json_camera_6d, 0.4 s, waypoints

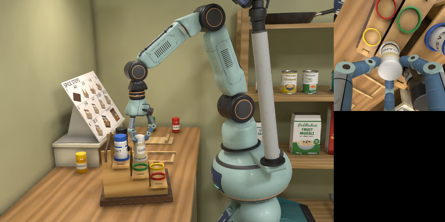R -104 100 1337, 4 98 22, -100 5 -6, 38, tips 0 -26 146, 24 14 146, -24 14 146. Base. Camera 1445, -3 -97 -23
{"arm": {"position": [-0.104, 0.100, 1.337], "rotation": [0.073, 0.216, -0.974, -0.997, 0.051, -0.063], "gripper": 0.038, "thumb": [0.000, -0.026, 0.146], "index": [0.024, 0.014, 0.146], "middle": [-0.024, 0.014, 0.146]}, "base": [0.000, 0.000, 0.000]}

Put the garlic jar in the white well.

{"arm": {"position": [-0.105, 0.105, 1.338], "rotation": [0.074, 0.224, -0.972, -0.997, 0.048, -0.064], "gripper": 0.037, "thumb": [0.000, -0.027, 0.146], "index": [0.025, 0.014, 0.146], "middle": [-0.025, 0.014, 0.146]}, "base": [0.000, 0.000, 0.000]}
